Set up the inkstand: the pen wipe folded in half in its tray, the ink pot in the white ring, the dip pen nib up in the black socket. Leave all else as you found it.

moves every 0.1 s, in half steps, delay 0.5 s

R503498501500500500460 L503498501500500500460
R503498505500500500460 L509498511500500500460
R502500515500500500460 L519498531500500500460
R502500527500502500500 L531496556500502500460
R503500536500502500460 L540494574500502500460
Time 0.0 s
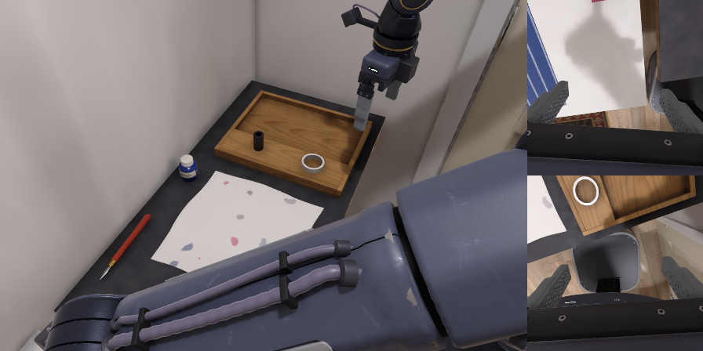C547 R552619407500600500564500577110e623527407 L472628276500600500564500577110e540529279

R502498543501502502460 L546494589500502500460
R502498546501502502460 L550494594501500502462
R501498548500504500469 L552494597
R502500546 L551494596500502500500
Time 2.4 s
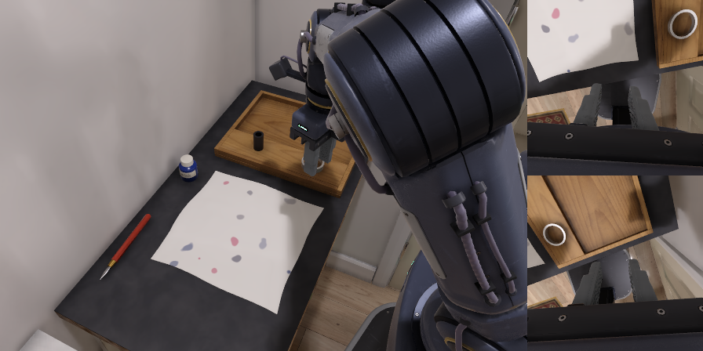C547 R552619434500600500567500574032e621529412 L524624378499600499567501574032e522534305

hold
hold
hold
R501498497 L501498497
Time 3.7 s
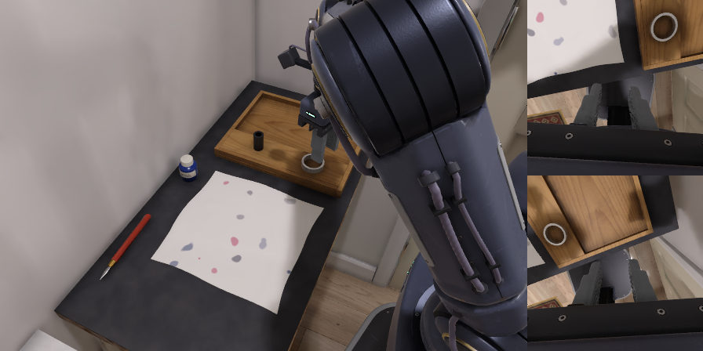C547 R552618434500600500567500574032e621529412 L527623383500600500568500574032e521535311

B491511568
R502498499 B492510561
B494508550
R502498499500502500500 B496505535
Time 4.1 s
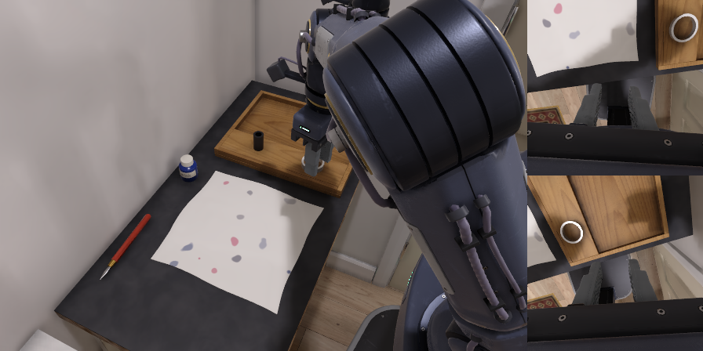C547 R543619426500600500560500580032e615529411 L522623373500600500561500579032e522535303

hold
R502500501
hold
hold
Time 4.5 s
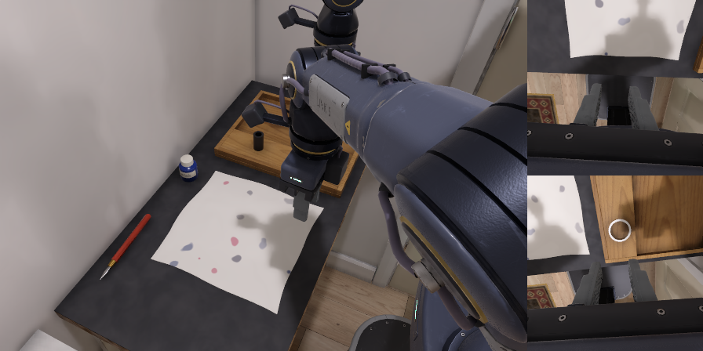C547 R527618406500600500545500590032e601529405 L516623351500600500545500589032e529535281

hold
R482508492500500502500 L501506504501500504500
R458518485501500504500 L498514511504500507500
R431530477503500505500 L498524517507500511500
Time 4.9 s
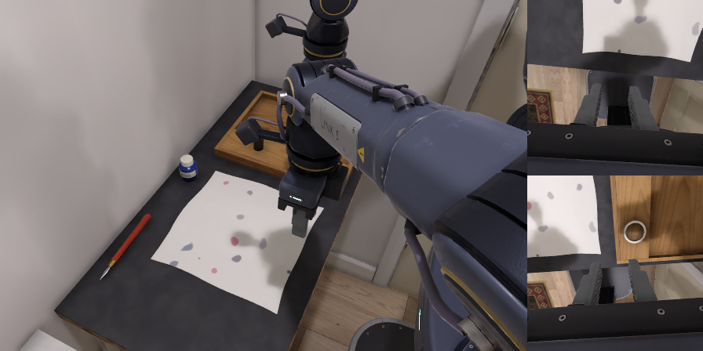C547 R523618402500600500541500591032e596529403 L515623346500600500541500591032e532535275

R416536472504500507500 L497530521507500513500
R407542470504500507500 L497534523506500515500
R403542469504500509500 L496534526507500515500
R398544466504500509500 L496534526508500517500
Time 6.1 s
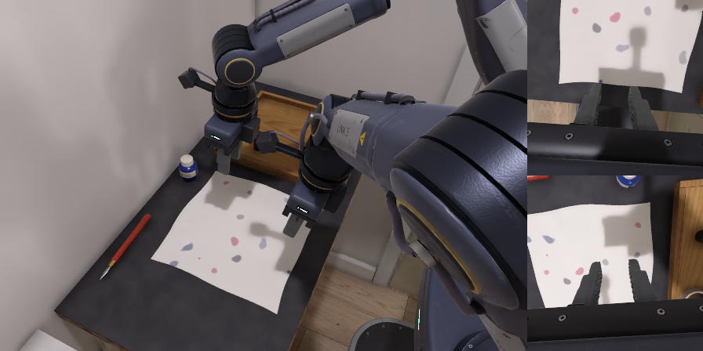C547 R481637388489599505541499591032e561544395 L513639357478597510541500591032e530537286

hold
hold
R502498500
R502504500 L502504498
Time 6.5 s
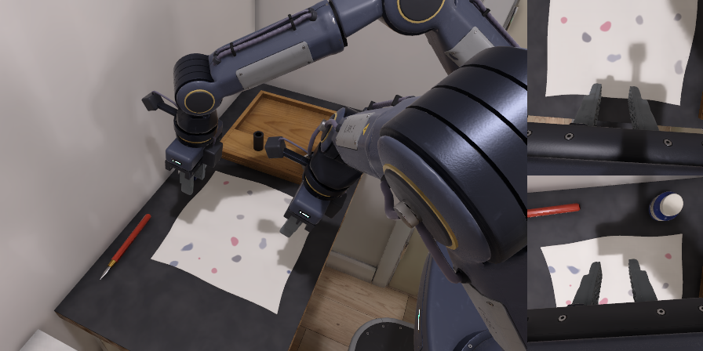C547 R466644384485599507542500591032e548556389 L512644361470594514542500591032e530538293

R500534500 L500532498
R500566502 L500564500500498502500e476526540
R500584502 L500582500
R500580500 L502578500
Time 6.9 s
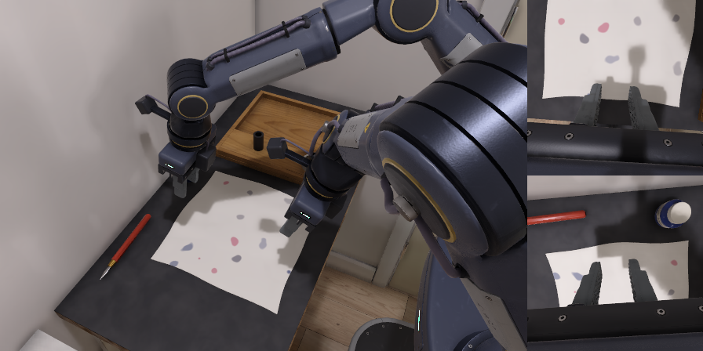C547 R464645383484598507542500591032e546558388 L512645361469594514542500591032e530538294

R502558500 L504556499
R502536500 L504534499
R502514502 L502514498
hold
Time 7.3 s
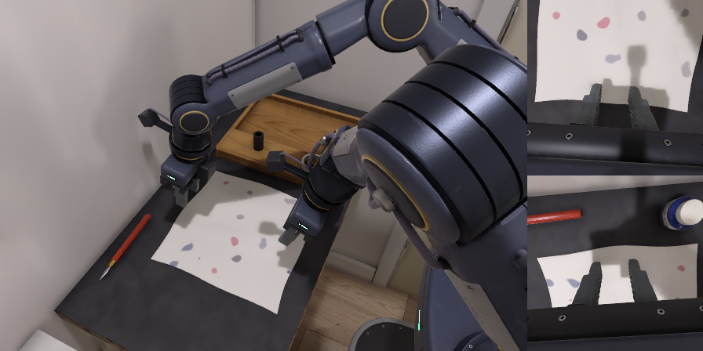C547 R464654383484598507542500591032e544561388 L511654361469594514541500591032e528540298

hold
L500506498
R502510500500500500492 L500506498500500500492
hold
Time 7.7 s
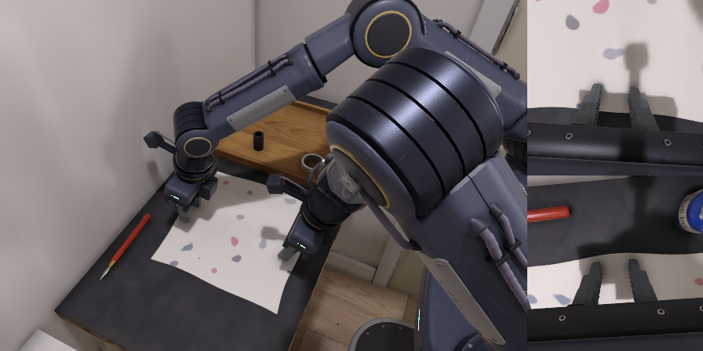C547 R463664383484598507542500591032e540567387 L512664361468594514541500591032e525546307

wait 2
R504510501500500498492
L500508498500500498492
R504510499502500500492
L500506500500500500492
R504510499500500500494
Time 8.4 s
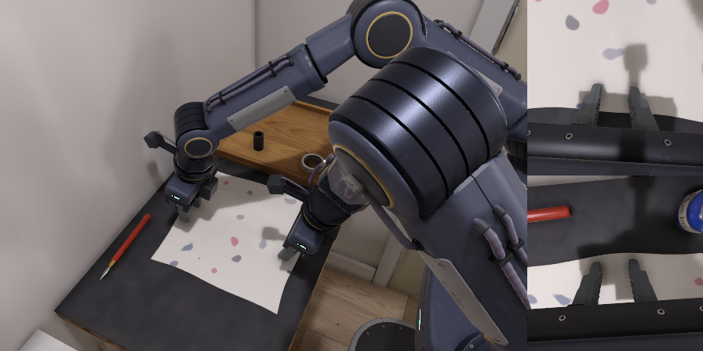C547 R463664383483598507542500591028e540567387 L512664361468594515541500591032e525546307

L502508500498500500495
R505510503500500498497
L502508498500500498497
R504510501502500498497
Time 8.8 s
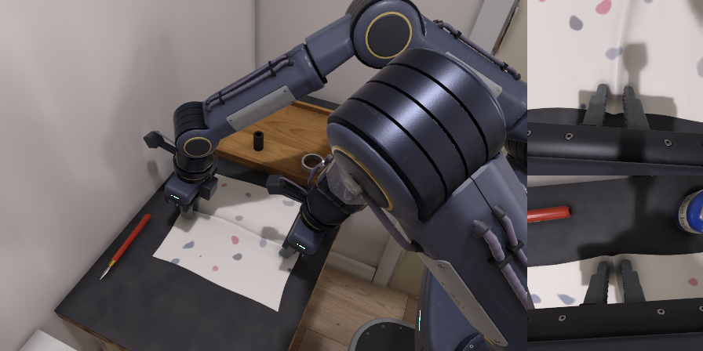C547 R463664383484598507542500591014e540567387 L511664361469594515541500591019e525546306

hold
R504508501 L502506498
R504498501 L502498498498500500497
R504486501500500500500 L502486498
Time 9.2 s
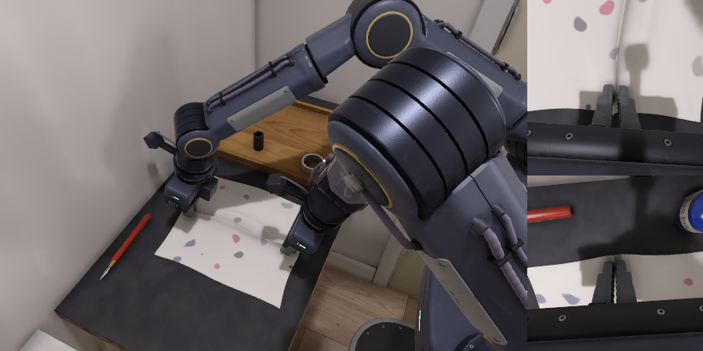C547 R463664383483598507542501591003e540567387 L511664361468594514542500591006e525546307

R504472501 L502472498500500500500
R502462500 L502464500
R502474500 L502476500
hold
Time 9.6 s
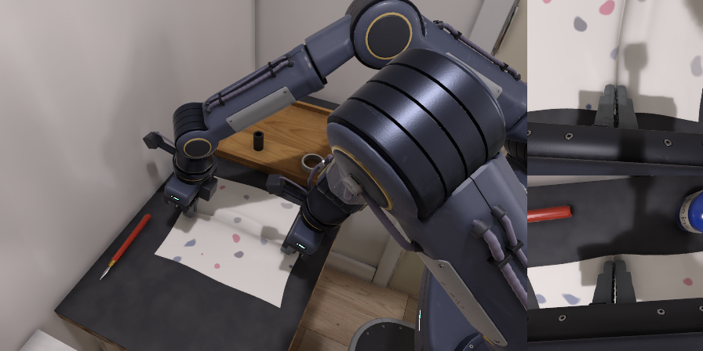C547 R463664383484598507542500591002e540567387 L511664361468594515542500591002e525546307

R502498500 L502498500
hold
hold
hold
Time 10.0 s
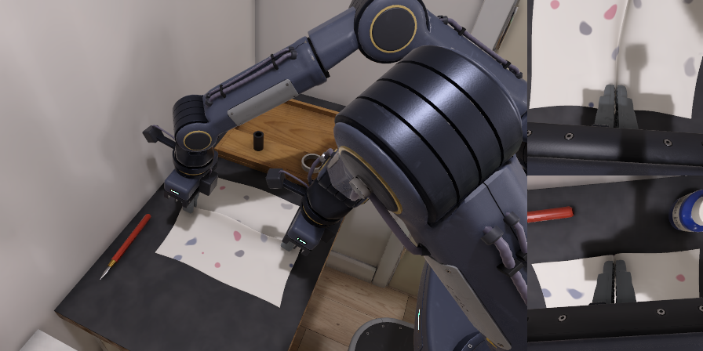C547 R464660383484598507542500591002e542564387 L511659361468594514542500591002e526543303

hold
hold
R502484500 L500484500
R502466500 L500464500
R504442501 L500442502
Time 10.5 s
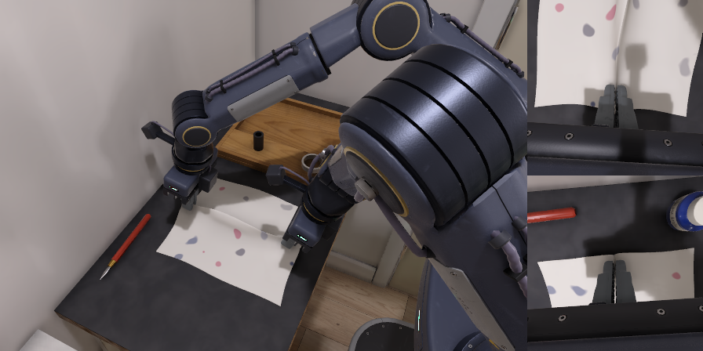C547 R464659383484598507542500591002e542564387 L511658361469594514542500591002e526543303

R505428505 L505430505
R509416514 L509418514
R514410524 L514410526
R521412538 L519412539
R526420551 L526420551
R531434565 L531434565e504502526
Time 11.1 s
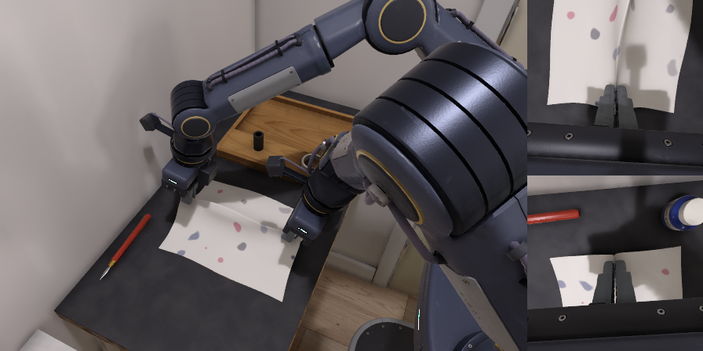C547 R464652383484598507542500591002e544561387 L511652361468594515542500591002e528540298

R535448572 L535448572
R539460579500502498500 L538462577
R542468585 L542468585
R542474587 L542476587500502500500
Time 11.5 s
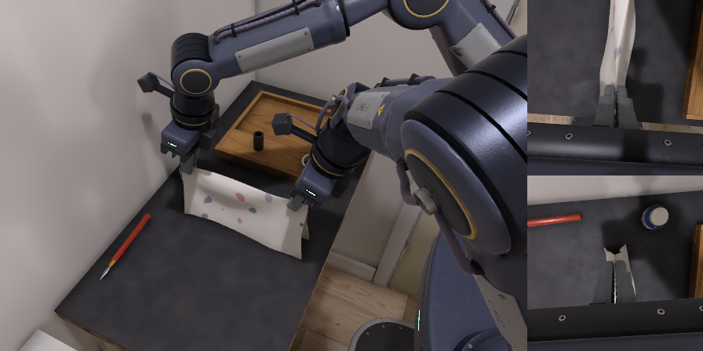C547 R466635388483598507541500591002e550553390 L514634366469594515542500591002e533535293

R541478583 L540480583
R538482576 L537482574
R534486566 L534484566
R530492559 L527492557
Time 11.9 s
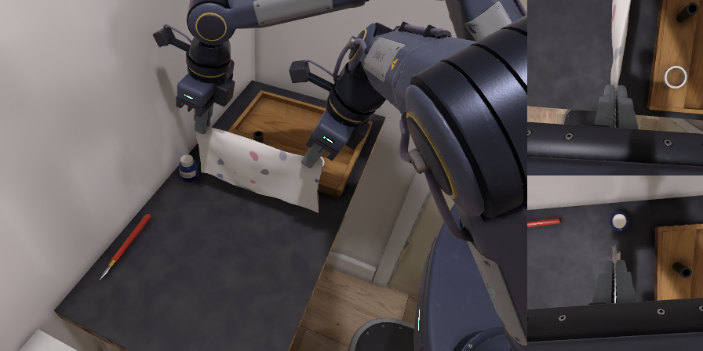C547 R473623403484598507542500591002e559547397 L520623381469594514542500591002e535536301

R529498555 L526500551
R528514553 L526514550e510530551
R526528551 L526530550
R520548541 L520550541
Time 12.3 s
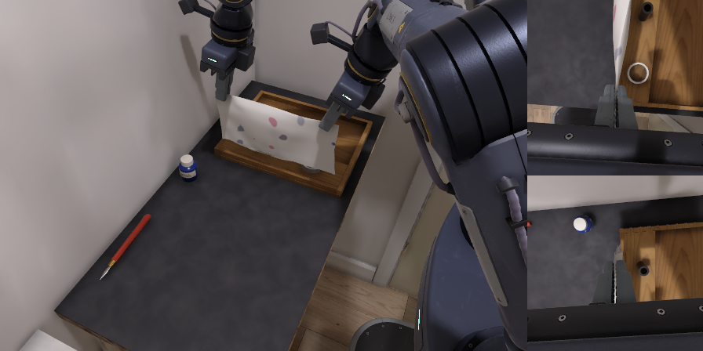C547 R481619420484599507542500591002e566544405 L529618398469594514542501591002e538540315

R515560531 L515562531
R516564527502500502500e498520525 L514562527
R518558535e500520529 L520558534
R524554542 L524556542
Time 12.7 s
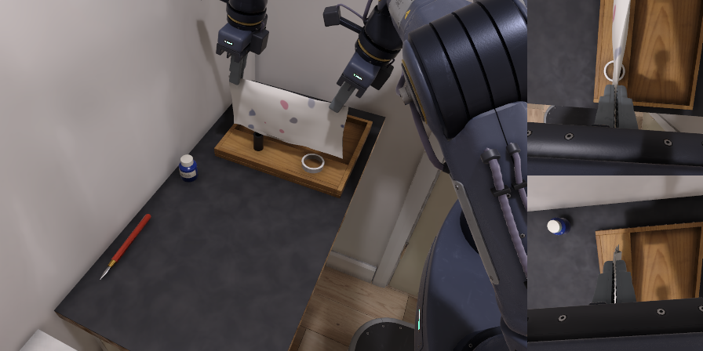C547 R487619433484599507542500591002e570543410 L534618410469594514542500591002e541545326

R525550546 L523552546
R525550548 L523550548
R523548548 L523548548
R523548548 L525548548
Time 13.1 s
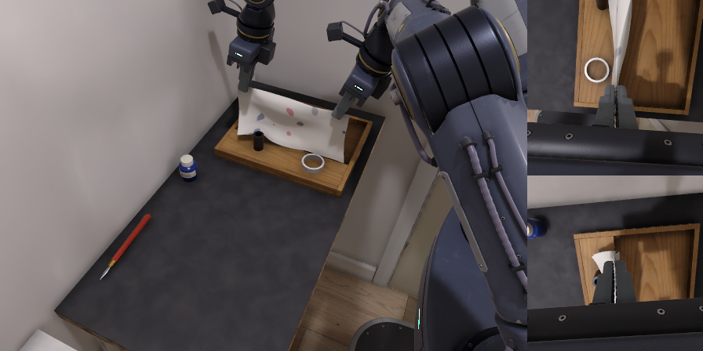C547 R490631441484598507542500591002e570546414 L537630418469594514542500591002e543552335

R523548546 L525548546
R525548546 L522548544
R522544544 L522546542
R521538538 L519540539
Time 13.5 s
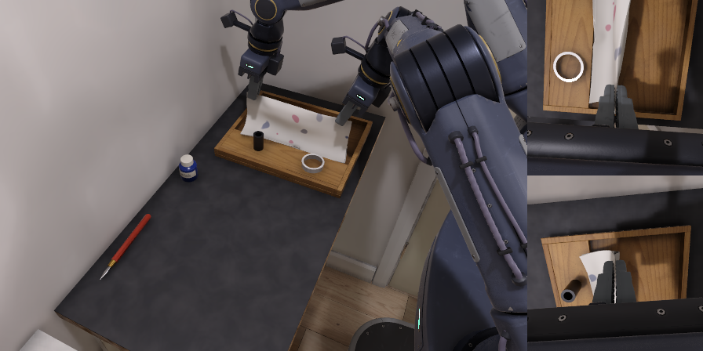C547 R495642450484598508542500591002e571550420 L542642428469594514542501591002e548562346

R515530529 L517530531
R511520520 L511522520
R509514512 L509514512
hold
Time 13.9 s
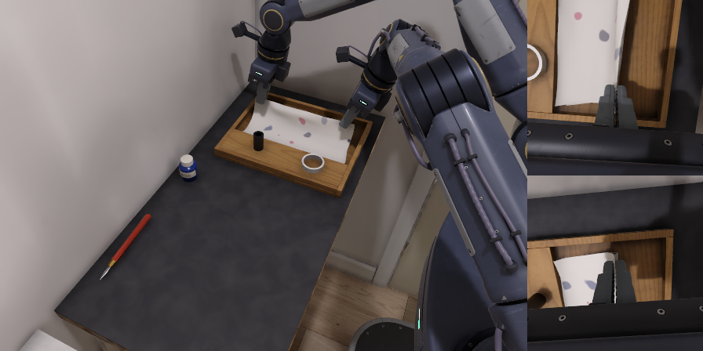C547 R500653460484598508542500591002e571556426 L547652438469594514542501591002e554574355

R502500502
L502498498
hold
hold
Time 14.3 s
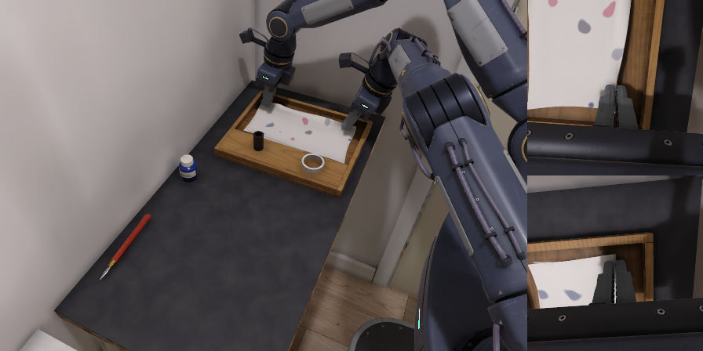C547 R503660468484598508542500591002e571560430 L550660445469594514542501591002e560586361

R502498498500500500520 L502498498500500500520
hold
hold
hold
hold
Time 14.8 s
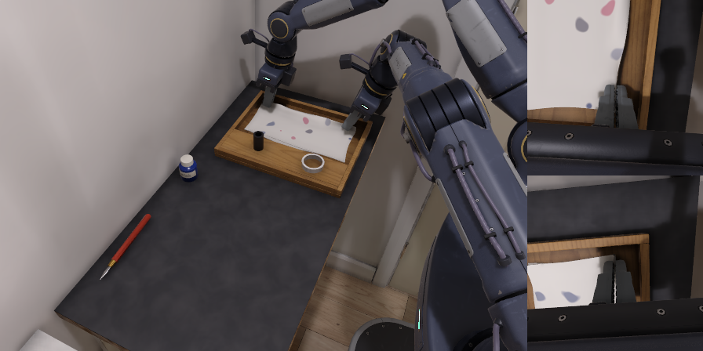C547 R503661469484598508542500591002e571561431 L551660446469594514542500591002e561587361

hold
hold
hold
hold
hold
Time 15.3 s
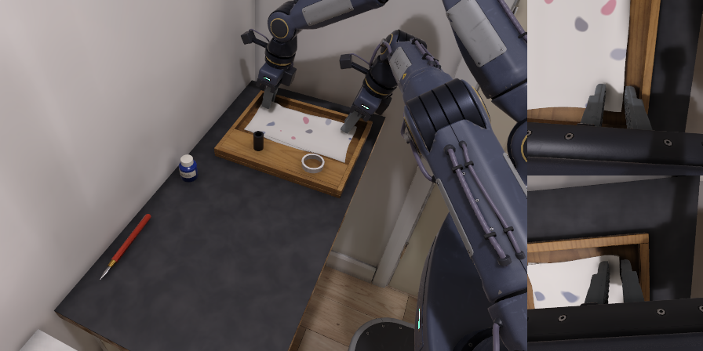C547 R504661469484598508542500591021e571561431 L551660446469594514542501591022e562587361

hold
R499496496
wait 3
R502484498 L501484496
R502468498 L501466496
R502444498 L499442496
R503428495500500498500 L498428490
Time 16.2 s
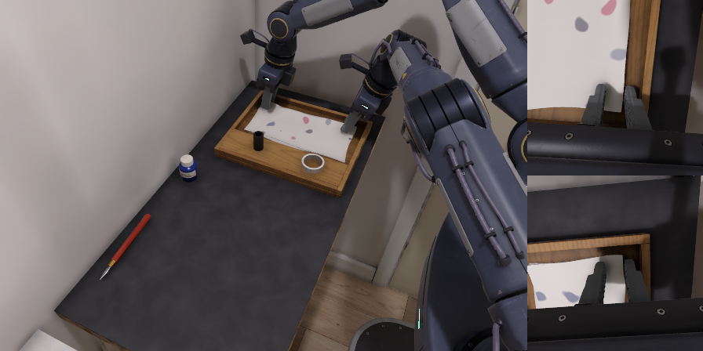C547 R503660468484598508542500591022e571561431 L551660446469594514542500591022e561587361

R510406490496500493500 L486412473e471440472
R517402478493500487500 L472414451502502502500
R529412467492500483500 L455434428502504502500
R540432458492500481500 L445460410500508502540
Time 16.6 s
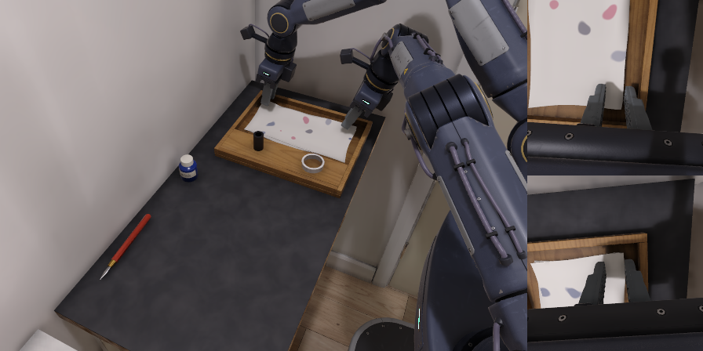C547 R503657468484598508542500591022e571559430 L551656446469594514542500591022e561585361

R540456460492500483500 L438482399500508502540
R531474466495500489500 L440492401500508502540
R520486479 L440498399500506502540e442446417
L438498401501508504527e446456418
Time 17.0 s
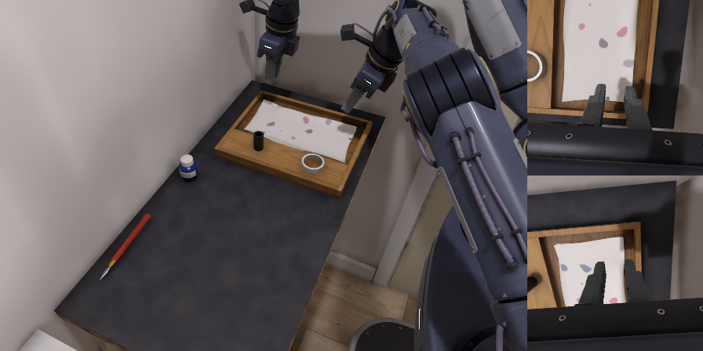C547 R506638466490599505542500591022e575553427 L547639439468594516543500590022e556573355

L430498409501508504500
L420498420500508502500
L407500441500508502500
L397504464500508502500
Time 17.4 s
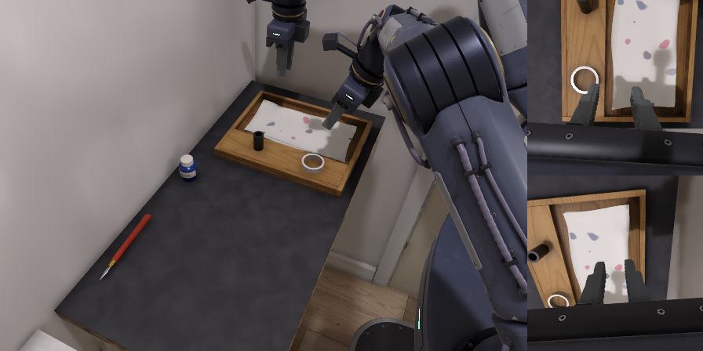C547 R513630458499600500542500591022e578547423 L534636419468593518549500587045e543555338

L391506490500506502500
L387506509503506503500
L389506519503508503500e453550500
L390506521503508503500e452556507
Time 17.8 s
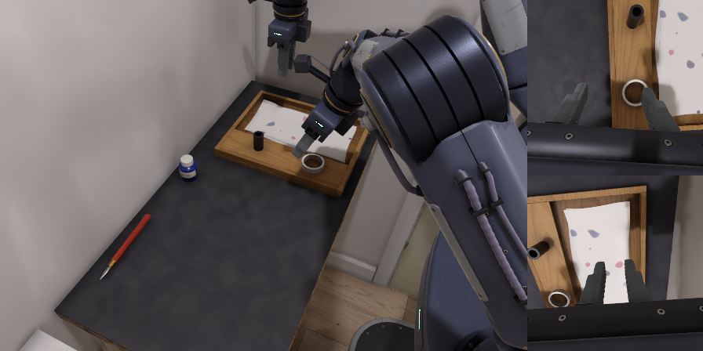C547 R513630458500600500542500591022e579546422 L518636402467592521554500584064e533547321

L388510521503508503500e456562512
L392514523503508503500e463564519
L402520518501506504500e468566522
L418520517501504504500
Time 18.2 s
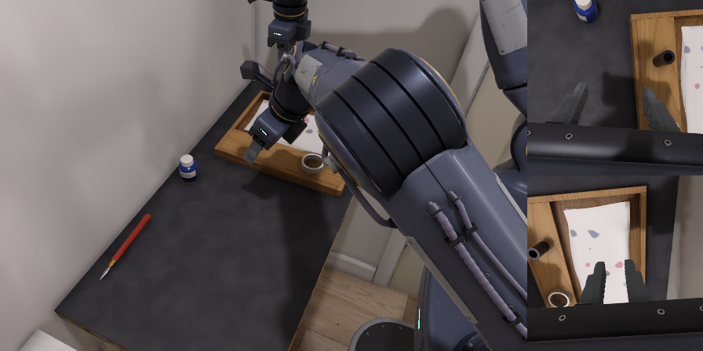C547 R513630458500600500542500591022e579546422 L495637401467591524558500581064e524551315

L437518512
L453516509502502502500
L476508503
hold
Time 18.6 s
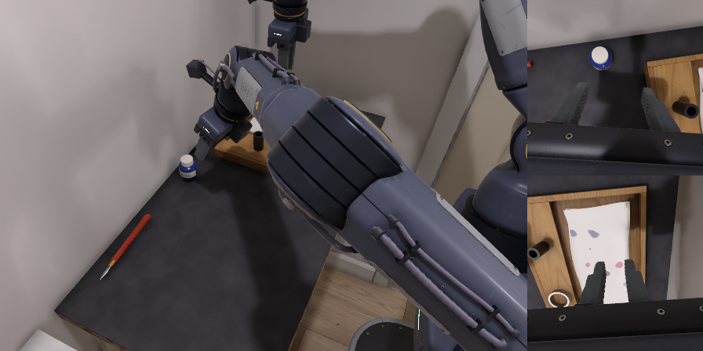C547 R513630458500600500542500591022e579547422 L472640406467590527563500578064e515563317

hold
hold
R502498498
L502502500
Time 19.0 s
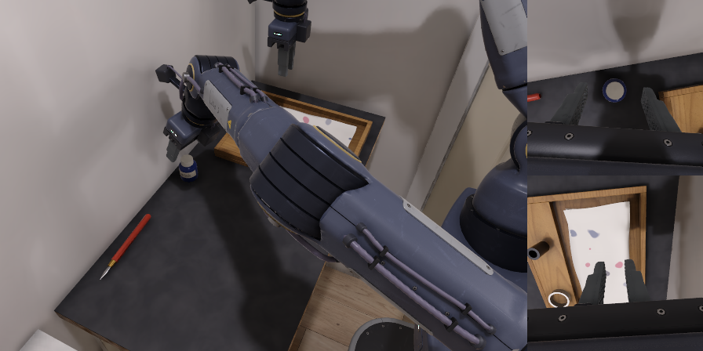C547 R513630458500600500542500591022e579546422 L460644409466590528564500577064e511574322

L502520500
L504540499
L504556499
L502558500
L504550499
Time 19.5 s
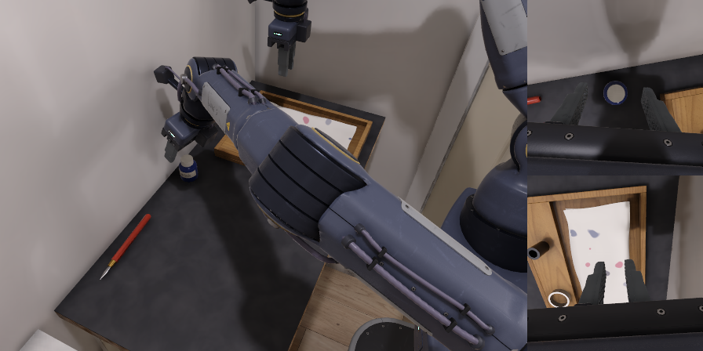C547 R513630458500600500542500591022e579546422 L459644409466590528564500577064e511575322

L502532498
L502514498500500500500
hold
hold
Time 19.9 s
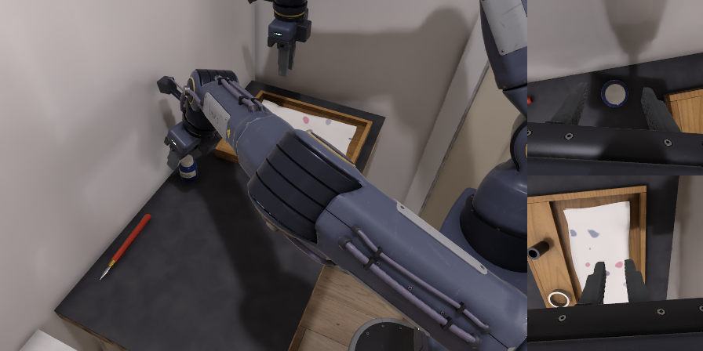C547 R513630458500600500542500591022e579546422 L460652409466590528564500577064e510578323

L502496498500500500461
hold
hold
L502498498
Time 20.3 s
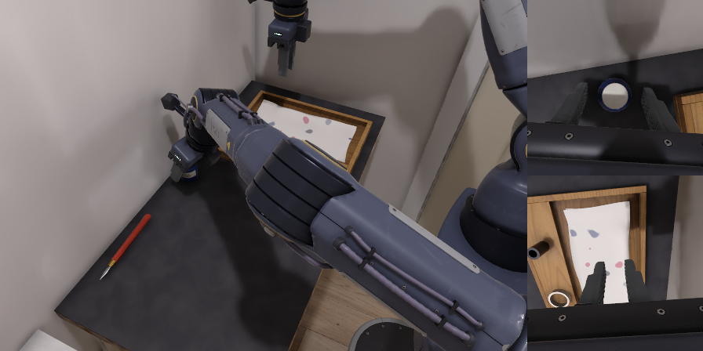C547 R513630458500600500542500591022e579546422 L460660409466590528564500577064e510581324

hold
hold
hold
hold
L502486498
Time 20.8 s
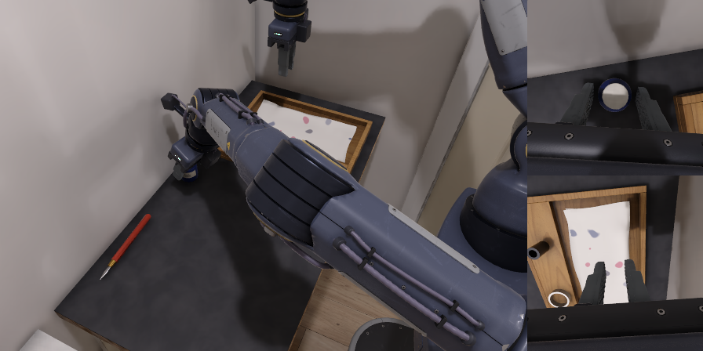C547 R513630458500600500542500591022e579546422 L460660409466590528564500577043e510581324

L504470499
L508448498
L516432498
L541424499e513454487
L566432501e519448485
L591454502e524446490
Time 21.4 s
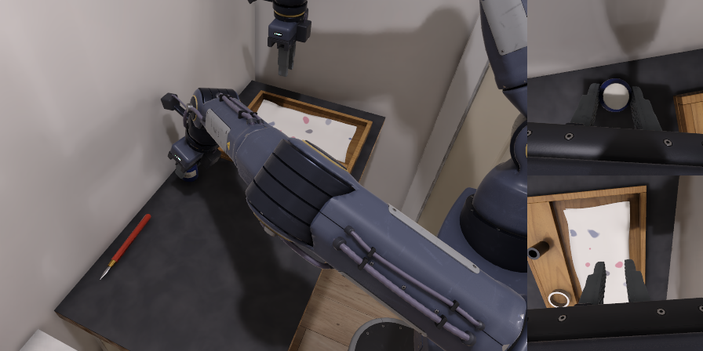C547 R513630458500600500542500591022e579546422 L460659409466590528564500577036e510581324

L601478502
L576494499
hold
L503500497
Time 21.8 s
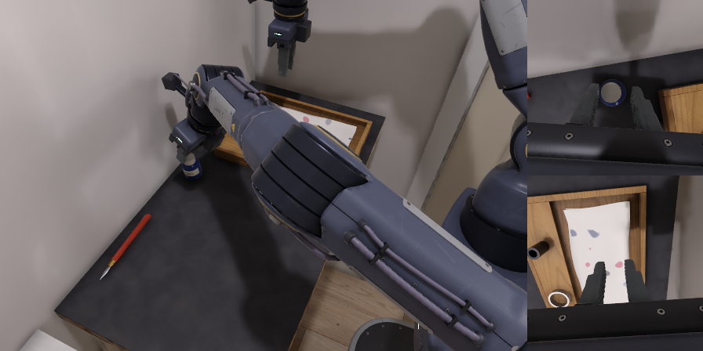C547 R513630458500600500542500591022e579546422 L464647409466590528564500577038e512573322

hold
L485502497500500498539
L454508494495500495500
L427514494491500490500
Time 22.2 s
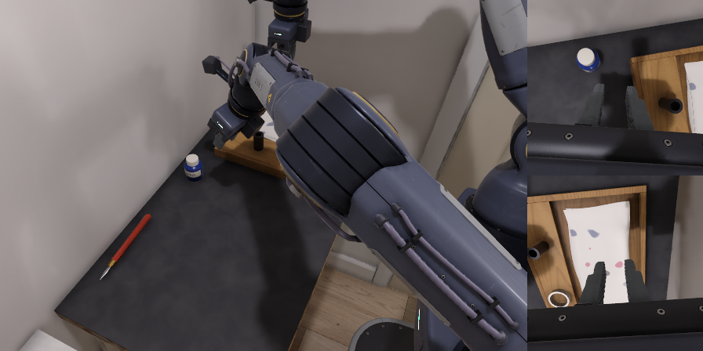C547 R513630458500600500542500591022e579546422 L482640410466590528564500577025e517563321

L417518494489500486500
L423516495489500486500
L451510493492500492500
L483502496497500497500
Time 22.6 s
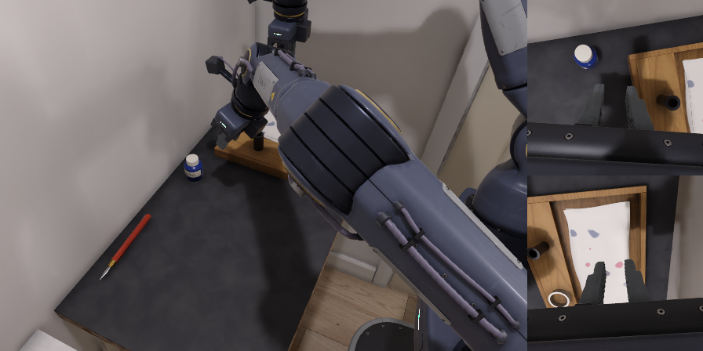C547 R513630458500600500542500591022e579546422 L481641410466590528564500577025e517563321

hold
hold
L502518498
L502540498
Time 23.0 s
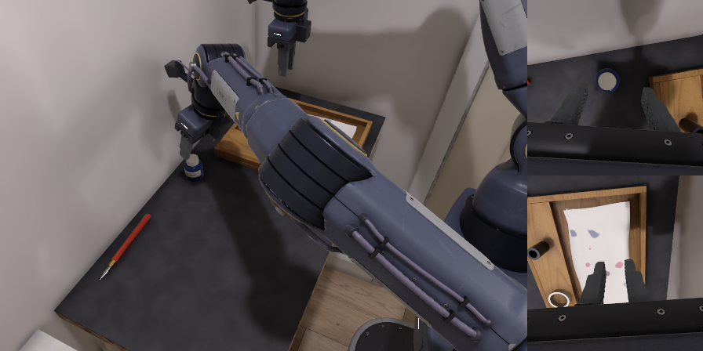C547 R513630458500600500542500591022e579546422 L465644410475595521564500577064e513577327

L502558498
L502558498
L502546498
L502532498
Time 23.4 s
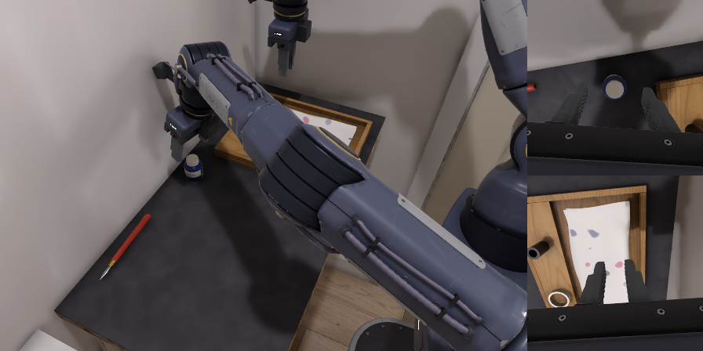C547 R513630458500600500542500591022e579546422 L463645409476595519564500577064e513580329

L502514498
hold
hold
L502498498502500500461
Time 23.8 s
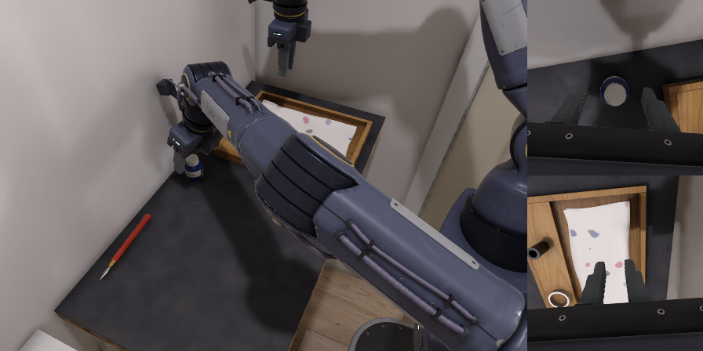C547 R513630458500600500542500591022e579546422 L463655409476595519564500577064e512584329

hold
hold
hold
hold
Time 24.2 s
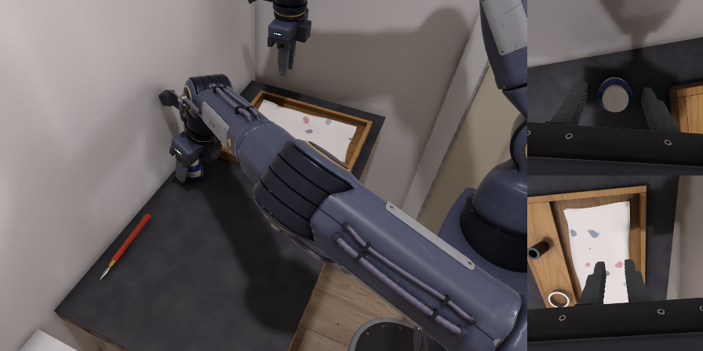C547 R513630458500600500542500591022e579546422 L463660409476595519564500577064e511586329

hold
hold
hold
hold
